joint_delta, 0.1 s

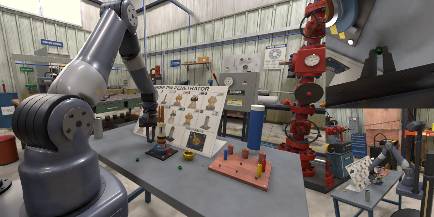R joints -18 45 92 0 43 -28, 483 138 28, 0 0 -100, -72 70 0, 13. Torso joints 421. Base. Camera -39 -364 319, 76 62 -18, 63 -78 -1

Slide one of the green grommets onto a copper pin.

R507443499500557496495 B500500500
